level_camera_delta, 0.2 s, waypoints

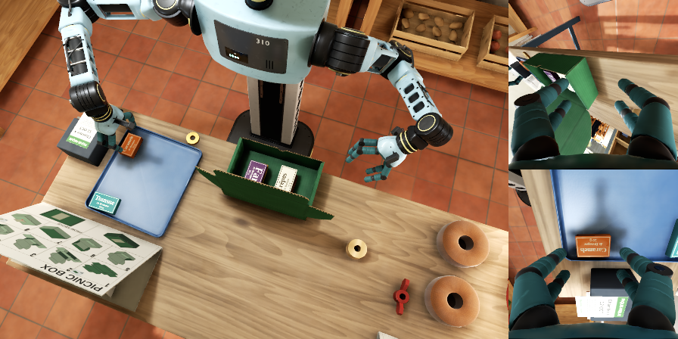R -446 1002 489, 0 100 0, -36 0 -93, 73, tips 18 -45 131, 19 44 131, -19 44 132, -19 -44 131. L 273 990 374, -66 74 -13, 69 51 -52, 67, tips 19 42 131, 19 -42 131, -19 -42 131, -19 42 131. Base. Camera 1960, -3 94 35, 100 3 0

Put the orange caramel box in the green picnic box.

R502562499500500500515t500492500i500508500m500508500r500492500 L500500500500499499501t500500500i500500500m500499500r500500500 B499500500
